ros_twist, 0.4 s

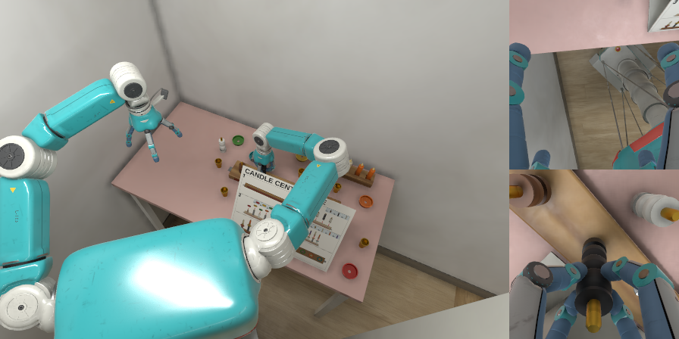R 471 -375 123, 0 1 -100, -61 -79 -1, 23, tips 0 -17 123, 17 0 123, 0 19 123, -20 0 123. L 419 -23 484, 0 0 -100, 0 -100 0, 126, tips 0 73 123, 73 0 123, 0 -73 123, -73 0 123. Base. Camera -189 -175 1177, 53 -13 -84, -24 -97 0

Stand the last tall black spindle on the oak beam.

right_twist: {linear: {x: -0.001, y: 0.002, z: 0.002}, angular: {x: 0.02, y: 0.01, z: 0.13}}
right_gripper: {position: 0.027}
right_thumb: {thumb_x: 0.000, thumb_y: -0.054, thumb_z: 0.028}
right_index: {index_x: 0.073, index_y: -0.005, index_z: 0.043}
right_middle: {middle_x: 0.003, middle_y: 0.079, middle_z: 0.045}
right_ring: {ring_x: -0.076, ring_y: -0.005, ring_z: 0.046}
left_twist: {linear: {x: 0.000, y: 0.000, z: 0.000}, angular: {x: 0.00, y: 0.00, z: 0.00}}
left_gripper: {position: 0.126}
left_thumb: {thumb_x: 0.000, thumb_y: 0.000, thumb_z: 0.000}
left_index: {index_x: 0.000, index_y: 0.000, index_z: 0.000}
left_middle: {middle_x: 0.000, middle_y: 0.000, middle_z: 0.000}
left_ring: {ring_x: 0.000, ring_y: 0.000, ring_z: 0.000}
cmd_vel: {linear: {x: 0.000, y: 0.000}, angular: {z: 0.000}}
